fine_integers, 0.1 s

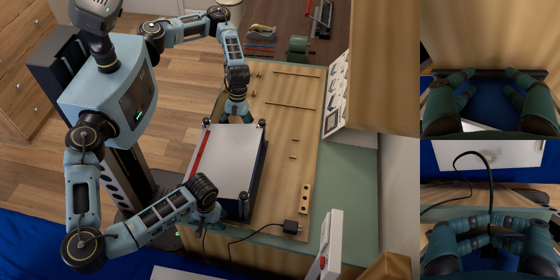R 393 -255 827, 0 1 -100, -100 -3 0, 0, tips 19 -5 109, 19 6 108, -19 7 107, -19 -7 108. L 396 109 854, 0 -25 -97, 100 -1 0, 49, tips 19 33 131, 19 -33 131, -19 -33 131, -19 33 131. Base. Camera 588 -626 1793, -23 56 -79, 96 27 -9
39342,-25501,82694,-22540,21835,75,0,1857,-535,10869,1857,591,10848,-1857,673,10721,-1857,-714,10773,39643,10873,85438,20947,20748,-2701,4938,1862,3284,13086,1857,-3273,13080,-1857,-3300,13133,-1857,3291,13093,0,0,0

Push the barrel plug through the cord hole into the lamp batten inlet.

39401,-24941,82719,-22473,21761,-18,0,1857,360,10164,1857,-789,9734,-1857,-419,9823,-1857,488,9766,39640,10854,85435,20944,20749,-2699,4962,1862,3304,13061,1857,-3265,13087,-1857,-3305,13048,-1857,3233,13090,0,6,2
